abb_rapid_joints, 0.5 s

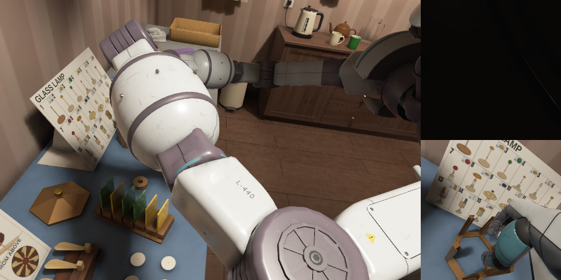R joints 81 45 -49 92 40 -73 42, 866 -301 853, 0 0 -100, 100 -10 0, 40, tips 21 28 153, 30 88 155, 6 88 154. L joints 117 32 -79 90 124 -99 -84, 658 52 1051, 2 3 -100, 85 53 3, 45, tips 22 -26 153, 33 -90 155, 9 -91 155. Torso joints 408. Base. Camera 618 588 1481, -4 -79 -61, -99 -6 14
T_ROB_R: MoveAbsJ [80.9,45.3,-48.9,92.1,40.0,-72.7,41.6], vmax, fine, tool0;
T_ROB_R: g_MoveTo 39.9;
T_ROB_R: Set_thumb [21.5,27.7,152.9];
T_ROB_R: Set_index [29.9,87.9,154.6];
T_ROB_R: Set_middle [5.8,87.9,154.3];
T_ROB_L: MoveAbsJ [117.4,32.3,-78.7,90.4,124.0,-99.0,-83.8], vmax, fine, tool0;
T_ROB_L: g_MoveTo 44.5;
T_ROB_L: Set_thumb [21.8,-25.6,153.5];
T_ROB_L: Set_index [33.4,-90.5,154.8];
T_ROB_L: Set_middle [9.3,-90.6,154.8];
Set_torso [407.5];
Set_base [0.0,0.0,0.0];

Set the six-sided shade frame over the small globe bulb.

T_ROB_R: MoveAbsJ [78.0,44.5,-49.3,90.4,37.7,-69.2,41.9], vmax, fine, tool0;
T_ROB_R: g_MoveTo 39.7;
T_ROB_R: Set_thumb [21.5,27.6,152.9];
T_ROB_R: Set_index [29.5,87.3,154.6];
T_ROB_R: Set_middle [5.5,88.2,154.3];
T_ROB_L: g_MoveTo 44.4;
T_ROB_L: Set_thumb [21.7,-25.4,153.5];
T_ROB_L: Set_index [33.4,-90.8,154.9];
T_ROB_L: Set_middle [8.5,-90.9,154.7];
Set_base [0.0,-0.1,0.0];
